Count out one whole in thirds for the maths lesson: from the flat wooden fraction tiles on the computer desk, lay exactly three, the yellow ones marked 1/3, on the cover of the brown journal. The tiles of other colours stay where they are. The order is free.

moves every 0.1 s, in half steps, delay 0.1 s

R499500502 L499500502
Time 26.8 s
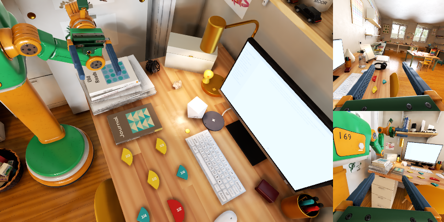C559 R382652297573510568569499427080e310652298 L470607337541508409412478459080e448652395

L505508496506504502500
L515522489514508505500
L524540480521510508500
L530556475527512510496
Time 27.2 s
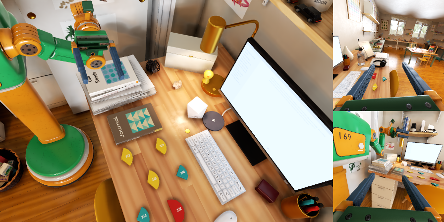C559 R382652297573510568568499427080e310652298 L472610335536515408410479461080e449652396

R497500500 L530570475532514510500
L527580475535512510496
L521590478537510507500
L517598480537508504497
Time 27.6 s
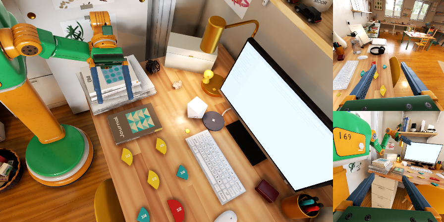C559 R382652297573510568568499427080e309652298 L479626329524539411408481466072e450649397

L513604482538504502500
L509610484539498501496
L504612488537494497500
L500614490535492493500
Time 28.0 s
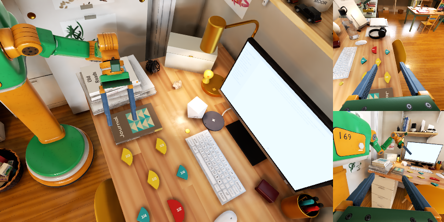C559 R382652297573510568568499427080e309652298 L482649324522562425407488464065e450648399

L497612490529492491500
L494608488517494493500
L493604485508498496500
L493598485
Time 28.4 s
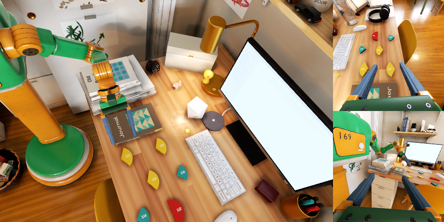C559 R382652297573510568568499427080e309652298 L482673321528572437409499458065e447651400

L495586487
L496566488501500498500
L496540492
L497516498
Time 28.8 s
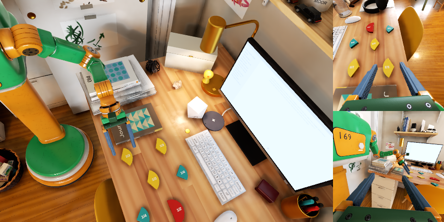C559 R382652297573510568568499427080e309652298 L481689317529573438409500458065e442657399

hold
hold
hold
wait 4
L507516497500502500500
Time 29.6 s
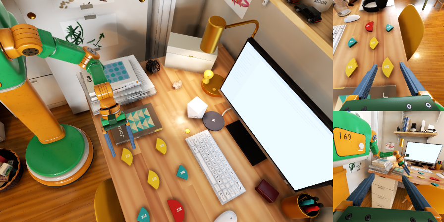C559 R382652297573510568569499427080e309652298 L481690317529573438409500458065e441657399

L513532492500504500500
L510534490
L506530492
L502522494
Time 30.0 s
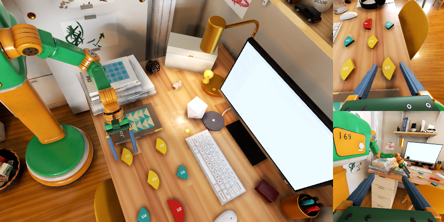C559 R382652297573510568568499427080e309652298 L484696315528573437409500460065e441658397

L500514497500500500474
L500506497
hold
L500500500
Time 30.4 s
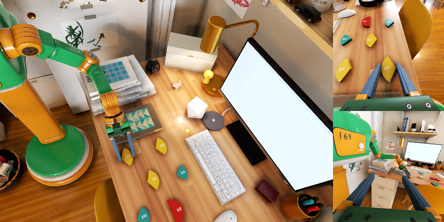C559 R382652297573510568568499427080e309652298 L484699314527573437409500460043e441659395

hold
L499498502500500500495
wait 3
L498478503500500500504
L496456509
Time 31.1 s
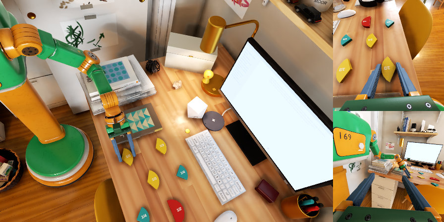C559 R382652297573510568569499427080e309652298 L484699314527573437409500460043e441659395

L489444529
L483444552
L479460571
L477478581500500500500
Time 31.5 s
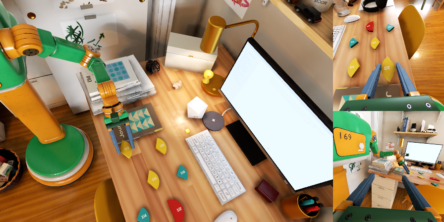C559 R382652297572510568569499427080e309652298 L482688320528573437409500460043e441655402

L475496580
L478510573
L483520554
L489522536
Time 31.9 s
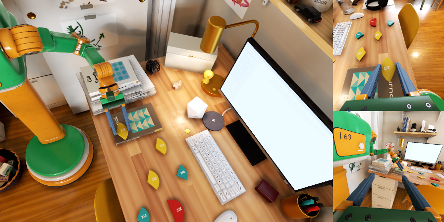C559 R381652297572510568569499427080e310652298 L478686337528572437408500460043e429654414

L495516521
hold
hold
hold
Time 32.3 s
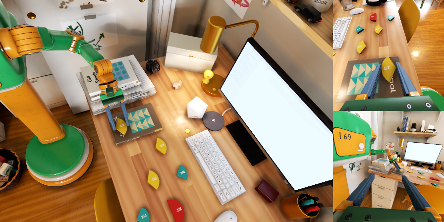C559 R382652297573510568569499427080e310652298 L476690342528573437409500460043e425653416

L498514503
L497528505
L497528505
L498520503
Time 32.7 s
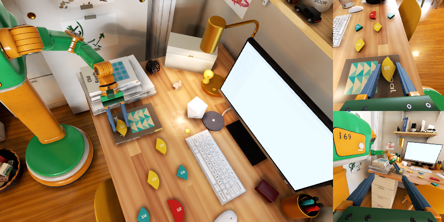C559 R382652297573510568568499427080e310652298 L476694342528573437409500460043e424654416

hold
L497502500
hold
hold
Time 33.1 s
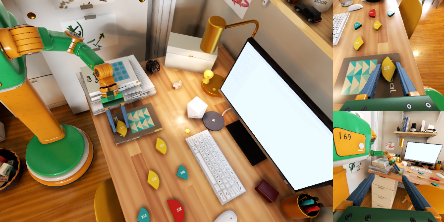C559 R382652297573510568569499427080e310652298 L476695342528573437409500459043e423655415

L499500502500500500515
hold
hold
L499498502
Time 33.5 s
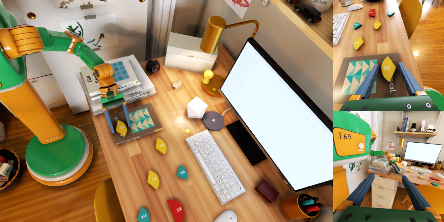C559 R382652297573510568569499427080e310652298 L476695342528573437409500459058e423655415

L500494500
L503476500
L510456497499500502506
L533446489
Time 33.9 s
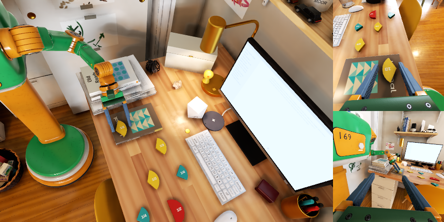C559 R382652297573510568568499427080e310652298 L477692342528573437409500459058e424654416

L558446480498500499500
L578464477
L586482475497498498500
L589496475
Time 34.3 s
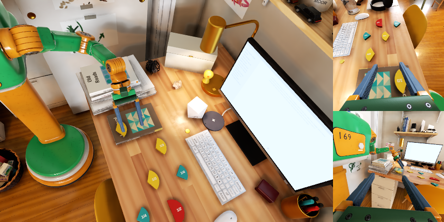C559 R382652297573510568568499427080e310652298 L488683338527573437408499460063e437650412

L588506476
L581516479
L573522483499496494500
L556526491
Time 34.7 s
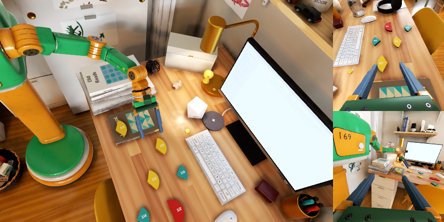C559 R382652297573510568568499427080e309652298 L508685331527571435408498460064e450645402

L538524495
L518516498
hold
hold
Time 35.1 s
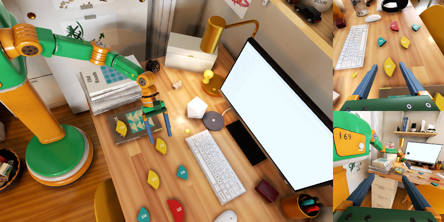C559 R382652297573510568568499427080e309652298 L515689330528571435409499459064e454645394

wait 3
L497500500
hold
hold
L497514493
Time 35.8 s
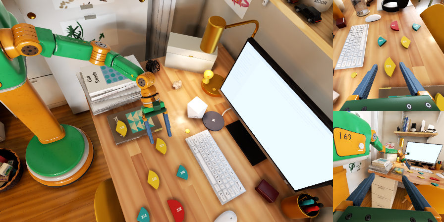C559 R382652297573510568569499427080e309652298 L515690330529571435409499459064e454645394

L499526484
L500530486501502498500
L503528490
L500522493
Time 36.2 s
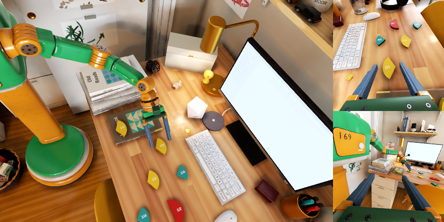C559 R382652297573510568568499427080e309652298 L516694327529571435409500459064e454647391

L501518496
L500514497
L498508499500500500475
L498504499
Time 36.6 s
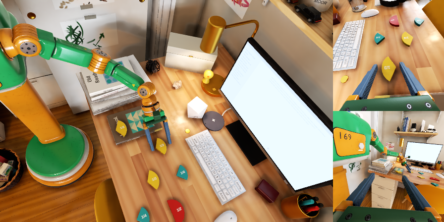C559 R382652297573510568568499427080e309652298 L516699325529570435408500460064e454648387

L500500497
hold
hold
L499498502500500500495
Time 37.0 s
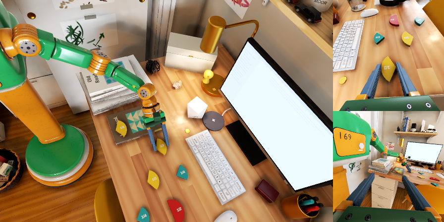C559 R382652297573510568568499427080e309652298 L517699324528571435408500460043e454648386

hold
L496498502
hold
hold
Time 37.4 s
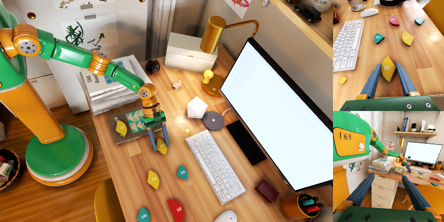C559 R382652297573510568569499427080e309652298 L517699325528571435408500460043e454648386

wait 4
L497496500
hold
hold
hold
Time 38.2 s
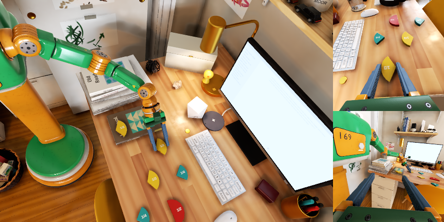C559 R382652297573510568569499427080e309652298 L517699325528571435408500460043e454648386

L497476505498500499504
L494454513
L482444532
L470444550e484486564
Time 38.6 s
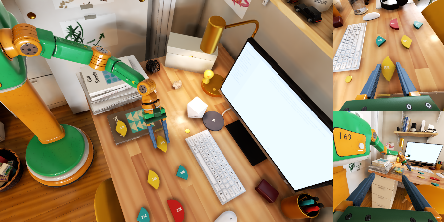C559 R382652297573510568569499427080e309652298 L516693327529570435409500459044e455646390

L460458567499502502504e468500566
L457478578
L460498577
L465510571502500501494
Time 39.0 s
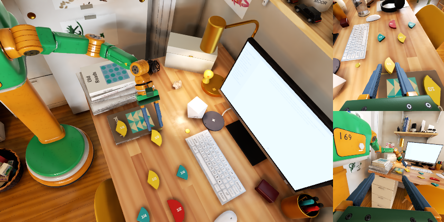C559 R382652297572510568569499427080e309653298 L509686342529570435408501460038e448646404

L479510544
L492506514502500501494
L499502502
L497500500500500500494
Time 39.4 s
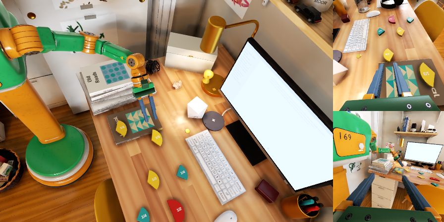C559 R382652297573510568569499427080e310652298 L505687350529570435409501459026e442648410

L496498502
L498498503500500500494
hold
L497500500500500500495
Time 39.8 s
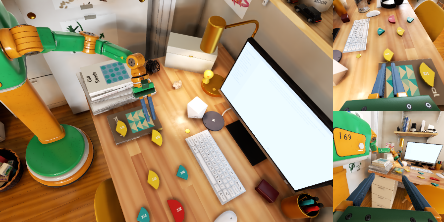C559 R382652297573510568568499427080e309653298 L505687350529570435409500459014e442648410

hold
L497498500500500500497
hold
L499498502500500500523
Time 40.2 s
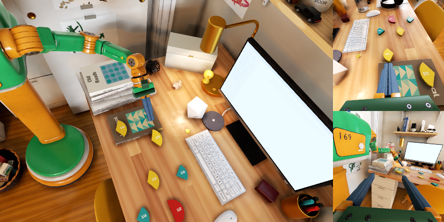C559 R382652297573510568569499427080e309653298 L505687350529570435409500460000e442648410

L504492491504498501500
L510484473509496504540
L516484457516494509537
L520492451522492511520
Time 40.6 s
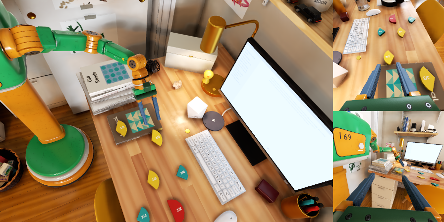C559 R382652297573510568568499427080e309653298 L507685346528574439409500458055e445646408

L520500455523492509500
L515506464520494507500
L511506481512494504500
hold
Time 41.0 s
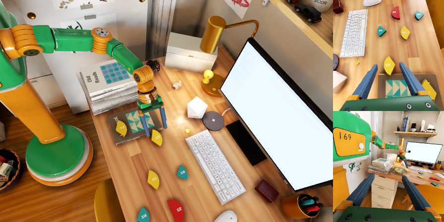C559 R382652297573510568568499427080e309653298 L511687336525585454411501454064e457634399

L499498502
hold
hold
L497510498
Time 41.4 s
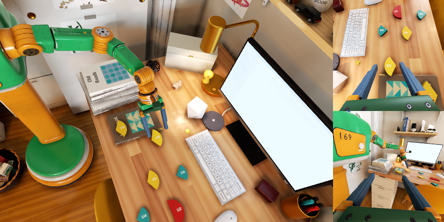C559 R382652297573510568568499427080e309653298 L511687336525586455412501453064e458632397

L496524495
L497532493497502500500
L501532496
L501526496498500499500
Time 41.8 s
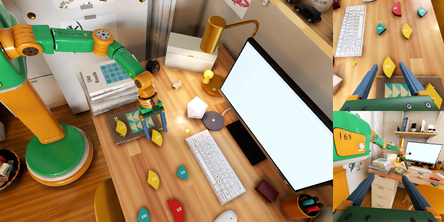C559 R382652297573510568568499427080e309653298 L511693334524585453412499453064e458633396

L500522497
L500516497
L500510497500500500475
L498506499
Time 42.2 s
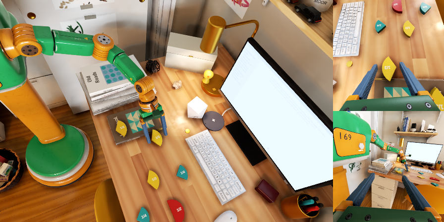C559 R382652297573510568568499427080e309653298 L512697333524585453412500453064e458636394

L498502499
hold
hold
L499498502498500499495
